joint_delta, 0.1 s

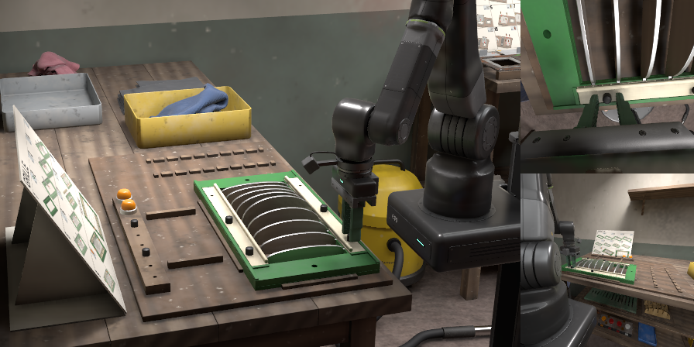R joints -36 27 115 0 38 36, 369 147 915, 0 0 -100, 0 -100 0, 27. Torso joints 469. Base. Camera 968 1551 1625, -26 -89 -36, -96 28 0

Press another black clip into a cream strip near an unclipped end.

R505486490500525495500 B500500500
